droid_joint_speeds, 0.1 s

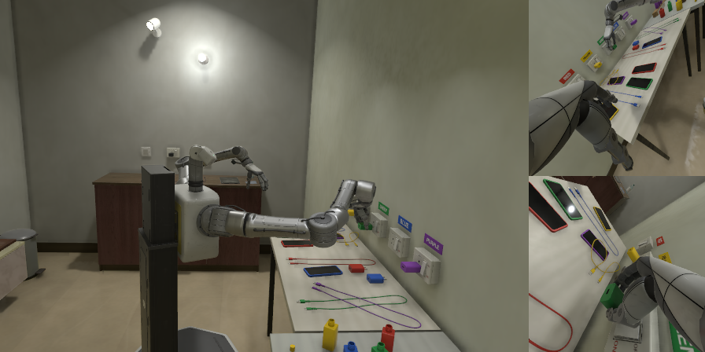R joints 73 63 -48 86 95 -67 -38, 770 -303 157, 32 -12 -94, 37 93 1, 38, tips 14 25 134, 26 80 135, 7 79 136, -11 47 60. L joints 53 95 -27 112 125 -69 -24, 541 371 202, 5 -7 -100, -49 87 -9, 104, tips 9 10 133, 25 -112 135, 6 -113 135, -11 -113 131. Torso joints 513. Base. Camera -423 -1481 690, 47 86 -19, 88 -48 4

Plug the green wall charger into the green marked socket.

[0.03, -0.06, 0.00, -0.14, 0.01, -0.02, -0.09, 0.78, 0.010, 0.040, -0.020, 0.000, -0.020, -0.008, -0.008, -0.020, -0.010, 0.000, 0.000, 0.000, 0.00, 0.00, 0.00, 0.00, 0.00, 0.00, 0.00, 0.00, 0.000, 0.000, 0.000, 0.000, 0.000, 0.000, 0.000, 0.000, 0.000, 0.000, 0.000, 0.000, 0.000, 0.000, 0.000, 0.00]
